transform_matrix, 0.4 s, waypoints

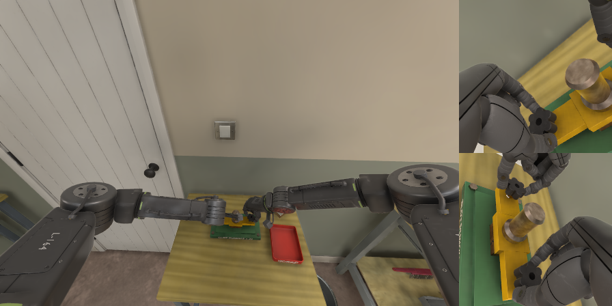R 518 -70 78, 0 0 -100, 61 80 0, 15, tips 14 20 105, 13 59 105, 6 36 53, -8 34 49, -18 33 44. L 518 54 78, 0 0 -100, -100 -8 0, 15, tips 13 -20 104, 12 -59 106, 6 -37 54, -8 -33 49, -18 -34 45. Base. Camera 142 3 672, 81 3 -59, 4 -100 0
right matrix: -0.796 0.605 -0.002 0.518 0.605 0.796 0.000 -0.070 0.002 -0.001 -1.000 0.078; gripper: 0.015; thumb: 0.014 0.020 0.105; index: 0.013 0.059 0.105; middle: 0.006 0.036 0.053; ring: -0.008 0.034 0.049; little: -0.018 0.033 0.044
left matrix: 0.077 -0.997 0.001 0.518 -0.997 -0.077 -0.002 0.054 0.002 0.000 -1.000 0.078; gripper: 0.015; thumb: 0.013 -0.020 0.104; index: 0.012 -0.059 0.106; middle: 0.006 -0.037 0.054; ring: -0.008 -0.033 0.049; little: -0.018 -0.034 0.045
base: 0.000 0.000 0.000

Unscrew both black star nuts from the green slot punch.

right matrix: -0.224 0.974 -0.007 0.518 0.975 0.224 -0.001 -0.070 0.001 -0.007 -1.000 0.078; gripper: 0.026; thumb: 0.013 0.013 0.105; index: 0.013 0.065 0.105; middle: 0.006 0.037 0.060; ring: -0.008 0.032 0.052; little: -0.018 0.033 0.047
left matrix: -0.548 -0.836 -0.002 0.518 -0.836 0.548 0.001 0.054 0.000 0.002 -1.000 0.076; gripper: 0.025; thumb: 0.013 -0.014 0.104; index: 0.013 -0.065 0.106; middle: 0.006 -0.037 0.060; ring: -0.008 -0.033 0.052; little: -0.018 -0.034 0.047
